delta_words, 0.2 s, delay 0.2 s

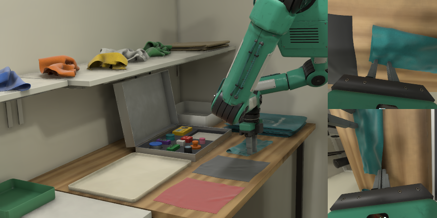R 353 560 1947, 36 88 -32, -75 48 46, 2. L 329 571 1766, 2 100 -2, 62 0 78, 27. Base. Camera 585, -1 21 98, 100 4 0

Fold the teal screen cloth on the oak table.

R right 0 tipaway 0 close 2 L left 2 down 1 near 3 tipaway 0 open 1 B500500500
